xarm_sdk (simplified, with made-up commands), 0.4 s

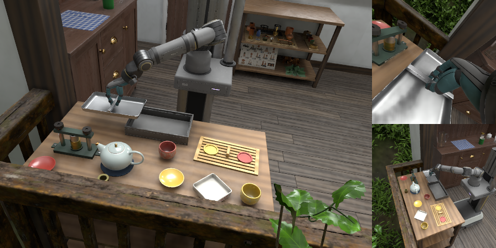R 509 -289 111, 21 -1 -98, -5 -100 0, 7, tips 12 27 104, 18 47 106, 3 48 105. Base. Camera 1425 90 768, -79 -7 -61, -15 98 9
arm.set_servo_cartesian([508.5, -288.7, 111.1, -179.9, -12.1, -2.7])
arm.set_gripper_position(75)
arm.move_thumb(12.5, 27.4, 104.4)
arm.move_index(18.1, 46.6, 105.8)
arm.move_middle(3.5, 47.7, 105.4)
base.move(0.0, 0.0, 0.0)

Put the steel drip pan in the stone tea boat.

arm.set_servo_cartesian([501.3, -228.7, 110.2, -180.0, -12.2, -1.9])
arm.set_gripper_position(0)
arm.move_thumb(14.6, 43.1, 99.0)
arm.move_index(16.9, 34.9, 101.1)
arm.move_middle(3.7, 43.4, 103.2)
